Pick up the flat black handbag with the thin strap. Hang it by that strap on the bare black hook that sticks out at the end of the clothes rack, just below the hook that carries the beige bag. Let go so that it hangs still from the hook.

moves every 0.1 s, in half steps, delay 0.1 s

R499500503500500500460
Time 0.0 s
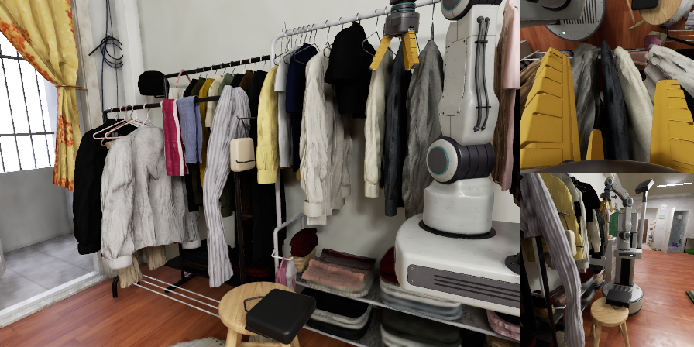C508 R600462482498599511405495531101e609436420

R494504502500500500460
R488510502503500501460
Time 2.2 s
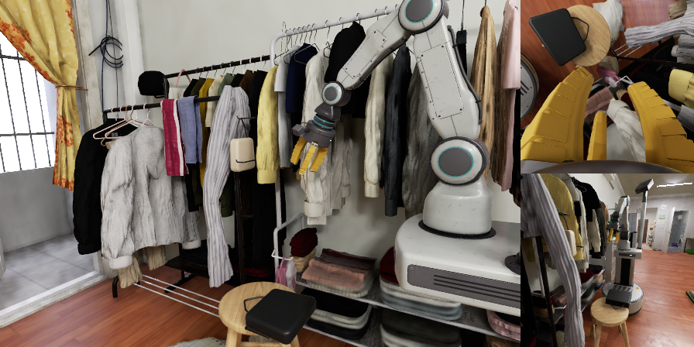C508 R527534488463588530435452559052e593439436

R427586504485526512500
R429586503483526513500
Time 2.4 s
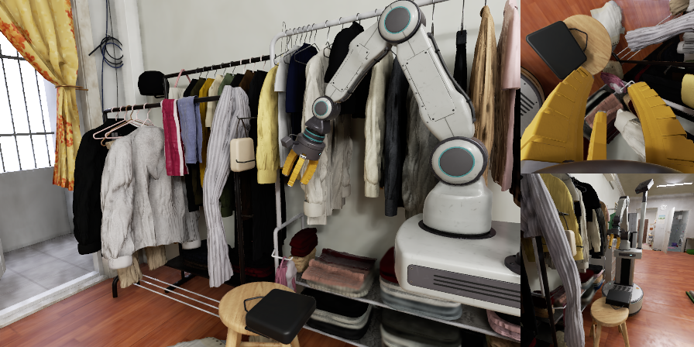C508 R520543489461588529443453568052e584442442

R429586503485526512500
R431588504485528510500
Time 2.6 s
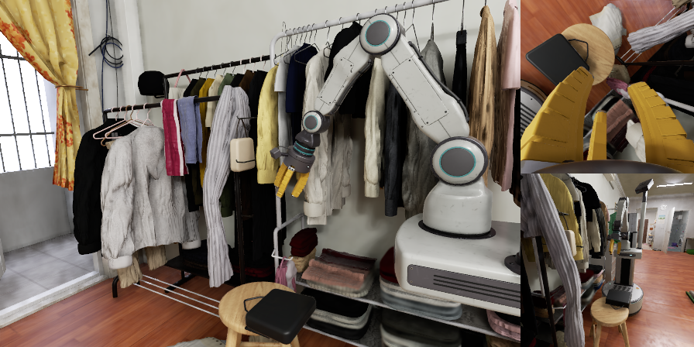C508 R512552489461588527452455576052e574447447

R433588503483528511500
R436590505483530511500
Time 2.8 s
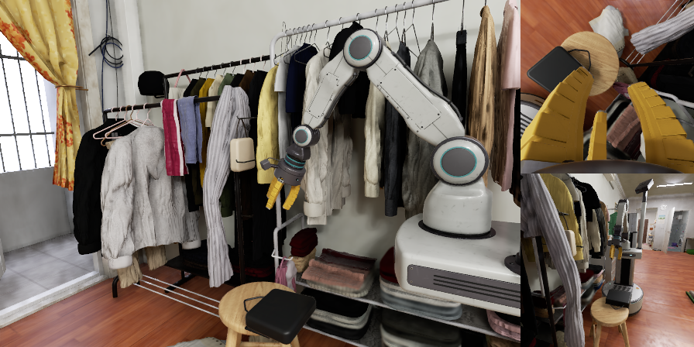C508 R505562490460588526462459583052e565454451

R436590505483530511500
R436590505482532509500
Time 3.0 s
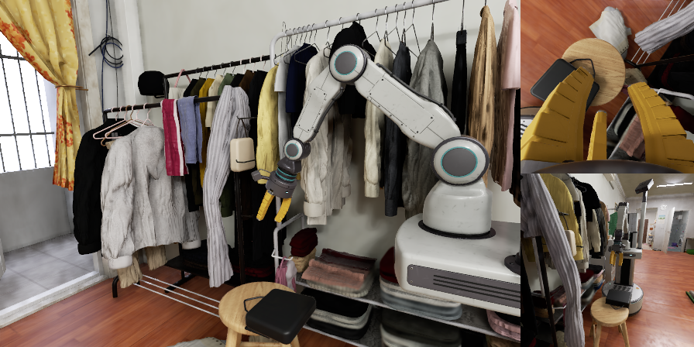C508 R496574490460588524476464590052e554466456

R439588503482530509500
R444586504483530506500
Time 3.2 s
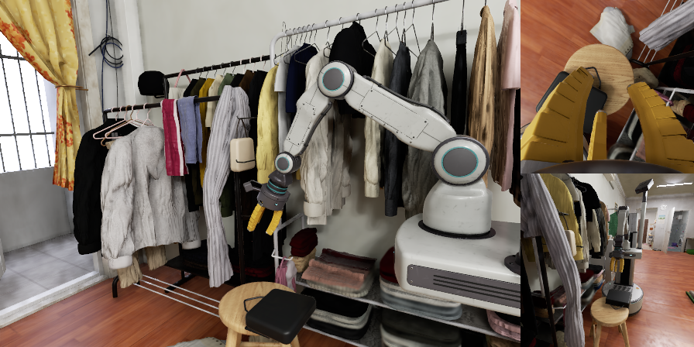C508 R491581490460589523485469594052e550471457

R451576505485528506500
R459564504487524505500
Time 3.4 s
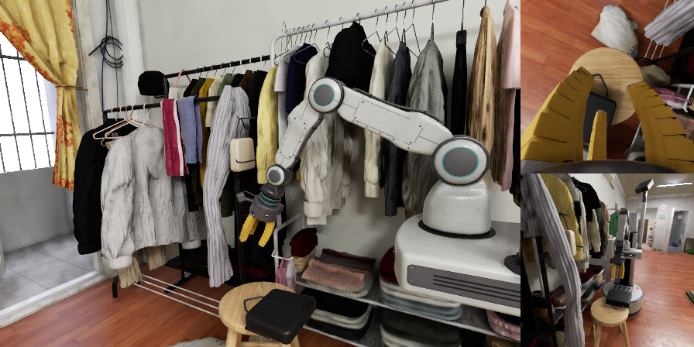C508 R484592491461590521498476597052e542484459

R471544502491516503500
R483528500494510502500
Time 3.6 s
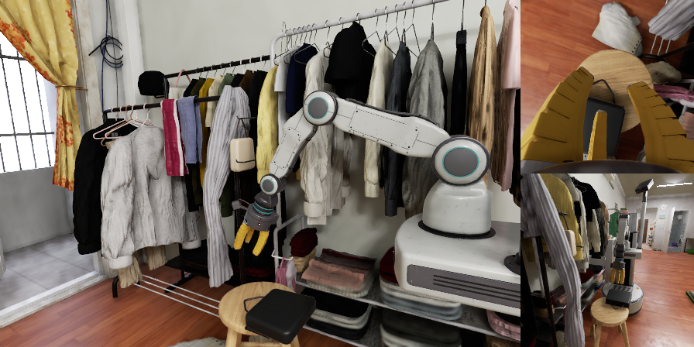C508 R481597491462590521504479598052e540488460

R494514500
R498504501
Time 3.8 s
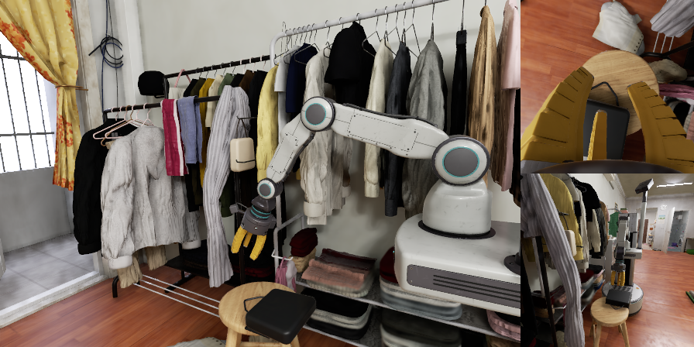C508 R479599491462590520507481598052e539491460

hold
hold
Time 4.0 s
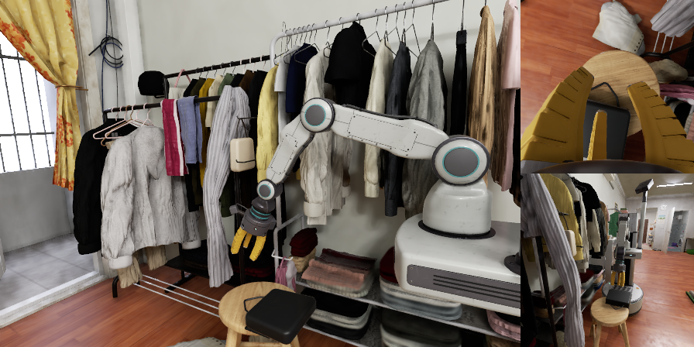C508 R479600491462590520507481598052e539492460

hold
hold
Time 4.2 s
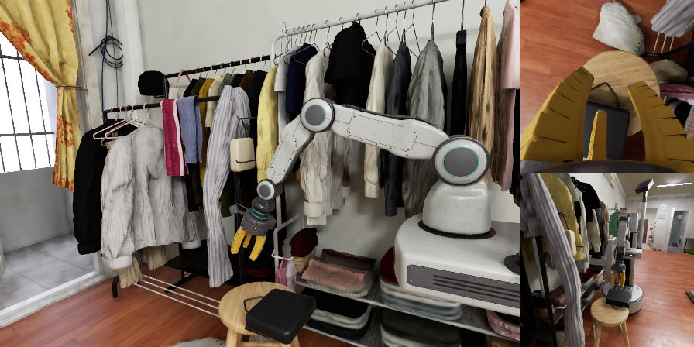C508 R479600491462590520507481598052e539492460

hold
R501498502
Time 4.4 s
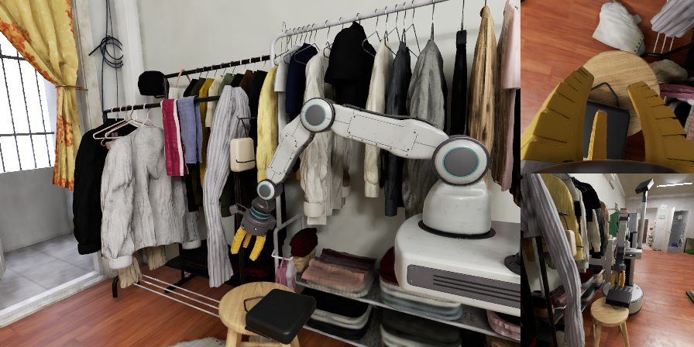C508 R479600491462590520507481598052e539492460

hold
hold
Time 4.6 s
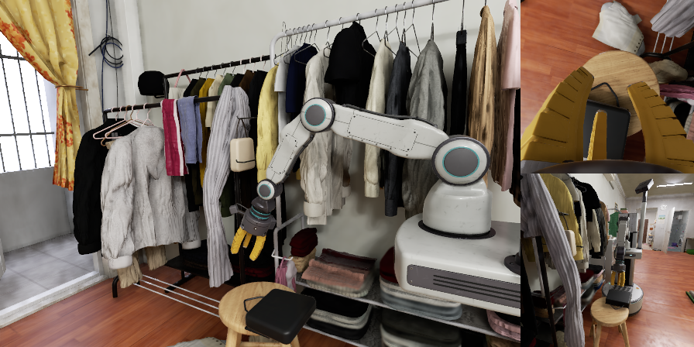C508 R479600491462590520507481598052e539492460

R503500501
R503504501
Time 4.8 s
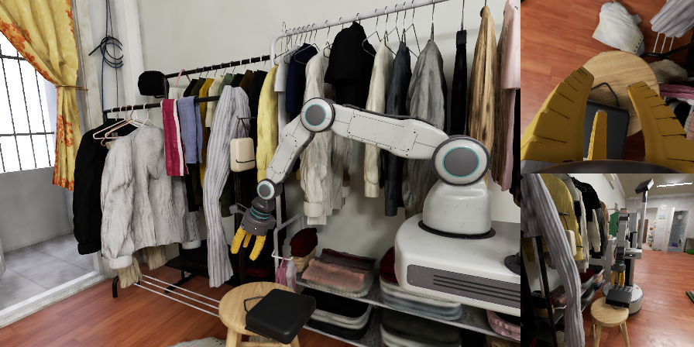C508 R479600491462590520507481598052e539492460

R503514501e500514500
R500528500e500528500
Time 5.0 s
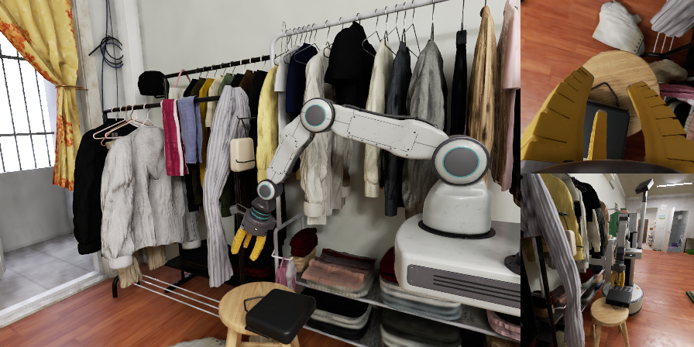C508 R479601491462590520507481598052e539493460

R500540500e500540500
R500548500e498548501
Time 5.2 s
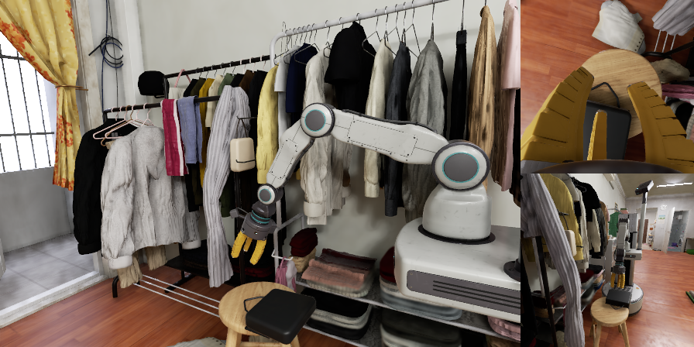C508 R479604491462590520507481598052e538495460

R503550501e498548501
R501542502e500542500
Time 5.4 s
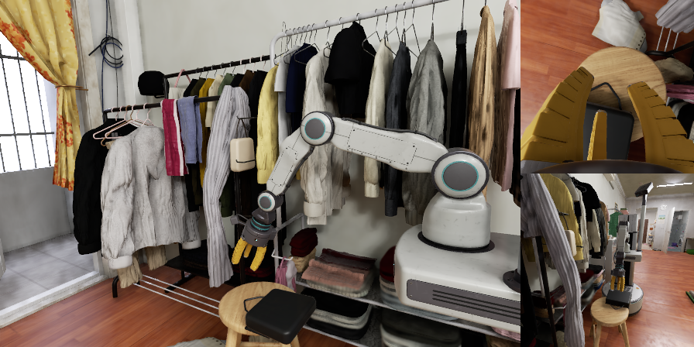C508 R479611491462590520507481598052e538503460

R501538502e500540500
R500538500e500538500
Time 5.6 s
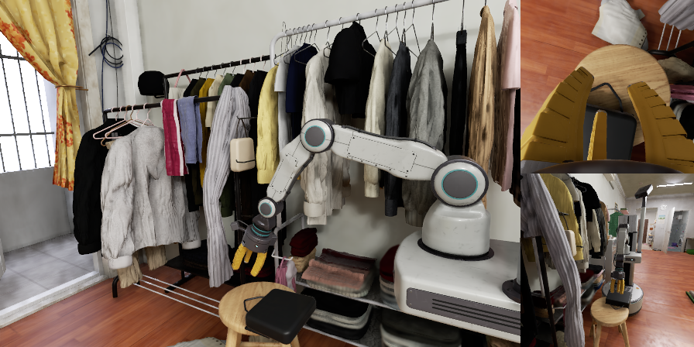C508 R479616491462590520507481598052e538508460

R502534499e500534500
R502534499e500534500
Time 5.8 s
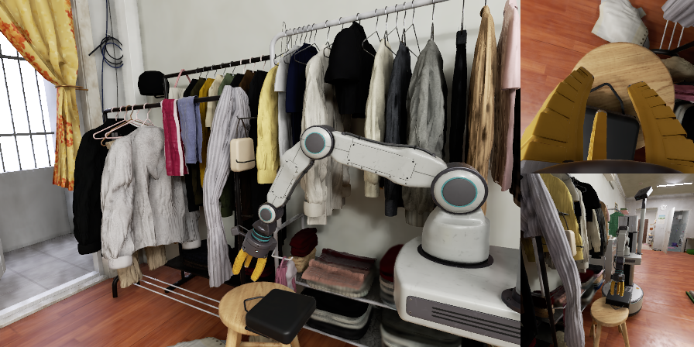C508 R479620491462590520507481598052e538512460

R503534501e500536500
R501536502e502536499
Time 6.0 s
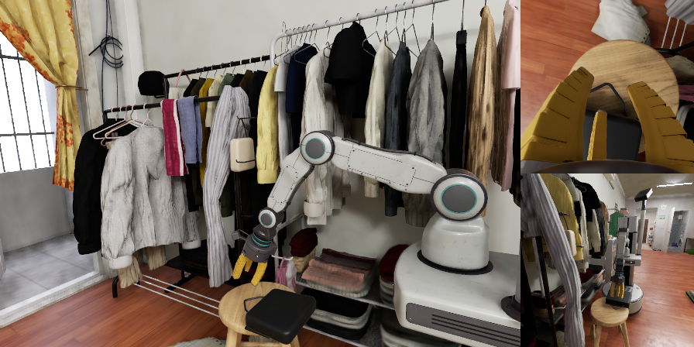C508 R479623491462590520507481598052e538513460

R500536500e502538499
R500534500e502536499
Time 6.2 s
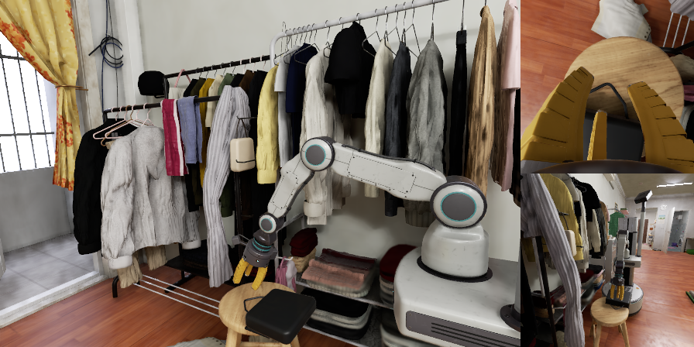C508 R479627491462590520507481598052e538518460

R502526499e504528499
hold
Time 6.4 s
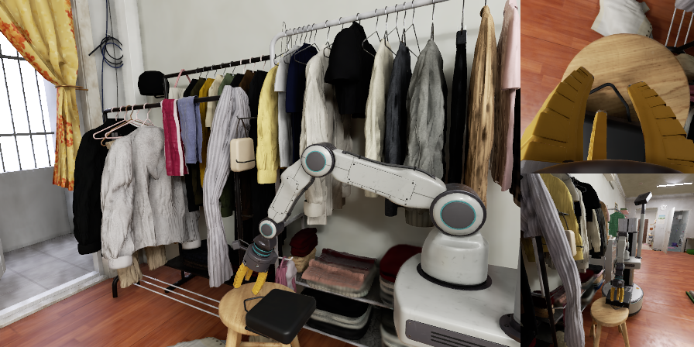C508 R479631491462590520507481598052e538522460

hold
hold
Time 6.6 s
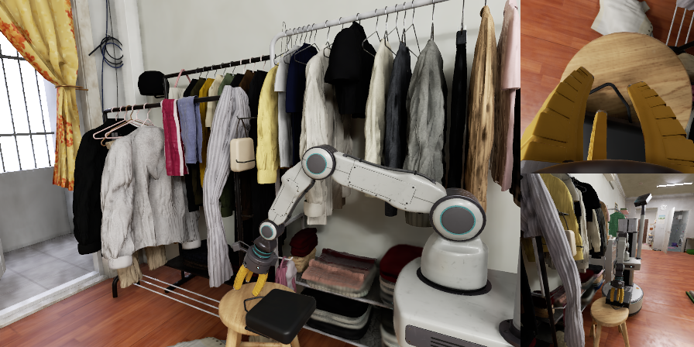C508 R479631491461590520507481598052e539523460

hold
R501502502
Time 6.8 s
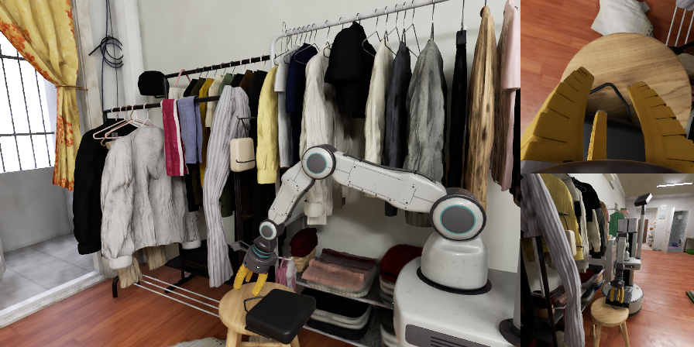C508 R479631491462590520507481598052e539523460

R501502502500502500478
R499504503
